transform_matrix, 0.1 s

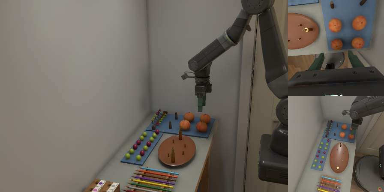R 447 -152 145, 0 1 -100, 2 -100 -1, 72. Camera 183 1209 703, 36 -87 -34, -93 -37 -5
matrix: 1.000 0.018 -0.005 0.447 0.018 -1.000 0.008 -0.152 -0.005 -0.008 -1.000 0.145; gripper: 0.072

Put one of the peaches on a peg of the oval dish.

matrix: 1.000 0.017 -0.001 0.450 0.017 -1.000 0.001 -0.161 -0.001 -0.001 -1.000 0.117
